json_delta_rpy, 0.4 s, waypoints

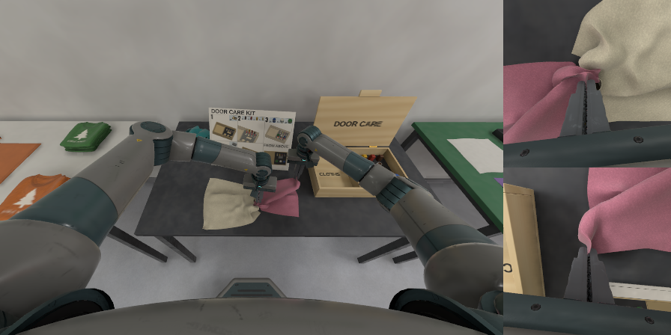R 643 -223 46, 0 -1 -100, 14 99 -1, 2. L 523 -34 29, 0 0 -100, 14 99 0, 2. Base. Head 0 52. Camera 132 -1 772, 61 0 -79, 0 -100 0

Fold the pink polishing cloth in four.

{"right": {"position": {"x": -1.7, "y": 0.4, "z": -2.5}, "rotation": {"roll": 0.0, "pitch": 0.0, "yaw": -0.1}, "grip": 0.00}, "left": {"position": {"x": -3.0, "y": 0.2, "z": -4.9}, "grip": 0.00}}
